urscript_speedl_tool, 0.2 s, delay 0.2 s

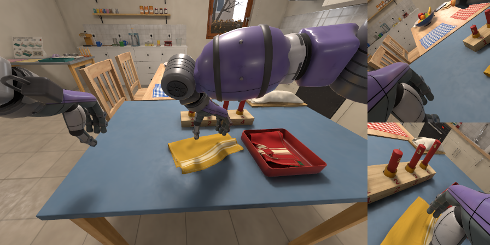R 82 267 328, 1 100 1, 90 -1 43, 72, tips 15 4 125, 21 90 126, 4 90 125, -13 91 122. L -205 193 228, -1 100 9, 6 9 -99, 25, tips 15 -27 124, 21 -67 125, 4 -67 125, -12 -67 122. Base. Camera 336, 0 57 82, 100 0 0

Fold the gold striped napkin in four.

speedl(in_tool([0.003, -0.007, 0.081, 0.00, 0.00, 0.00]), a=5) # right
rq_move(64) # right
set_thumb([0.000, 0.000, 0.000]) # right
set_index([0.000, 0.000, 0.000]) # right
set_middle([0.000, 0.000, 0.000]) # right
set_ring([0.000, 0.000, 0.000]) # right
speedl(in_tool([0.000, 0.000, 0.000, 0.00, 0.00, 0.00]), a=5) # left
rq_move(186) # left
set_thumb([0.000, 0.000, 0.000]) # left
set_index([0.000, 0.000, 0.000]) # left
set_middle([0.000, 0.000, 0.000]) # left
set_ring([0.000, 0.000, 0.000]) # left
set_base([0.000, 0.000, 0.00])
